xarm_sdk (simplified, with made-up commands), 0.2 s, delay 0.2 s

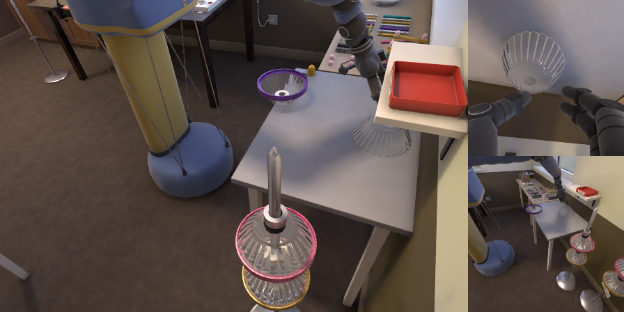R 1021 -45 883, 48 12 -87, -26 97 0, 50, tips 0 -37 177, 15 36 178, -15 35 178. Base. Camera 1082 -972 1500, -42 56 -71, 85 51 -10
arm.set_servo_cartesian([1021.2, -45.5, 882.9, -179.8, 29.5, -165.0])
arm.set_gripper_position(279)
arm.move_thumb(0.0, -37.0, 176.7)
arm.move_index(15.2, 35.6, 178.2)
arm.move_middle(-15.2, 35.3, 178.3)
base.move(0.0, 0.0, 0.0)

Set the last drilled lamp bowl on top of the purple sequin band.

arm.set_servo_cartesian([1036.0, -42.1, 847.7, -179.8, 29.5, -165.0])
arm.set_gripper_position(280)
arm.move_thumb(0.0, -36.6, 176.6)
arm.move_index(15.2, 35.1, 178.1)
arm.move_middle(-15.2, 35.4, 178.2)
